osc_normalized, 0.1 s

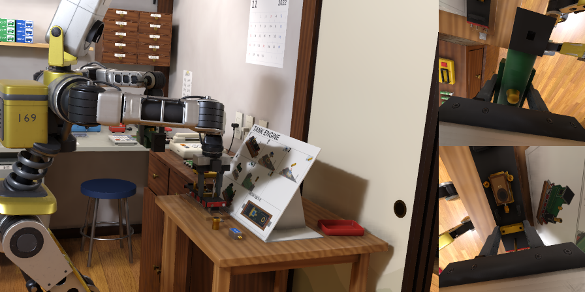R 491 -58 66, 0 0 -100, 100 -10 0, 47. L 391 202 182, 0 0 -100, -100 10 0, 56. Base. Camera -321 -1549 537, 48 86 -19, 88 -48 7

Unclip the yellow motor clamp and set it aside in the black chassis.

[0.000, 0.000, 0.000, 0.000, 0.000, 0.000, -0.10, 0.000, 0.000, 0.000, 0.000, 0.000, 0.000, 0.18, 0.000, 0.000, 0.000]
